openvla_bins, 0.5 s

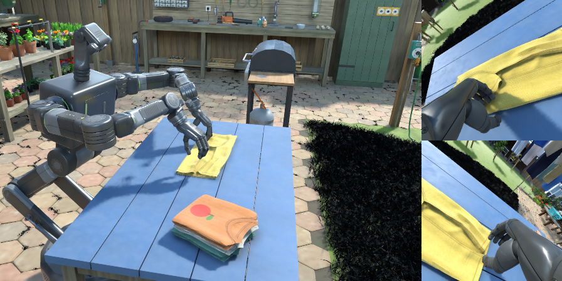R -60 48 1381, -2 91 42, 97 12 -20, 36, tips 15 22 124, 21 72 125, 4 72 125, -12 73 122, -28 74 109. L -56 -9 1635, -28 91 31, -96 -27 -6, 36, tips 15 -21 125, 21 -72 125, 4 -72 126, -13 -72 121, -28 -75 109. Base. Camera 708, 2 -91 -42

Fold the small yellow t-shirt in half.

128 128 128 128 128 128 95 128 128 128 128 128 128 128 128 128 128 128 128 128 128 128 117 109 119 129 140 127 95 128 128 128 128 128 128 128 128 128 128 128 128 128 128 128 128 128 128
